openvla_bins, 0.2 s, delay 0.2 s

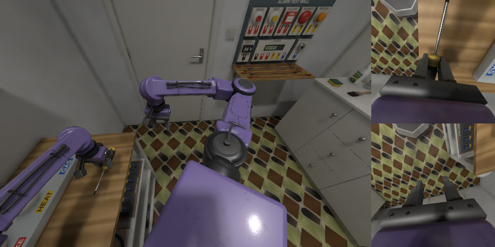R -114 15 588, 0 65 76, -100 -4 4, 50. L -358 186 558, 0 66 75, -100 0 0, 28. Base. Head -62 49. Camera 646, 0 -66 -76

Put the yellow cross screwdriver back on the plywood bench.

128 128 128 128 128 128 135 128 140 142 128 128 128 50 128 128 128 128 128
